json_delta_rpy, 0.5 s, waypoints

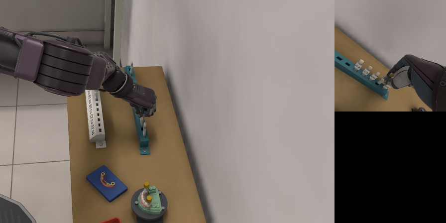R 560 -182 89, 10 -3 -99, 96 -25 10, 0, tips 12 33 104, 14 45 105, 5 37 59, -8 34 53, -17 33 48. Base. Camera 215 -922 908, 35 62 -70, 92 -38 12

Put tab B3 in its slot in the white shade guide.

{"arm": {"position": {"x": -50.6, "y": 74.0, "z": 43.3}, "rotation": {"roll": 0.2, "pitch": -0.1, "yaw": -2.9}, "thumb": {"thumb_x": 2.0, "thumb_y": 8.0, "thumb_z": -2.0}, "index": {"index_x": 1.1, "index_y": -7.2, "index_z": -2.7}, "middle": {"middle_x": 0.0, "middle_y": 0.1, "middle_z": -4.8}, "ring": {"ring_x": 0.1, "ring_y": -0.1, "ring_z": -3.2}, "little": {"little_x": 0.3, "little_y": 0.0, "little_z": -3.2}}, "base": {"forward": -0.1, "left": -0.1, "turn_left": 0.0}}
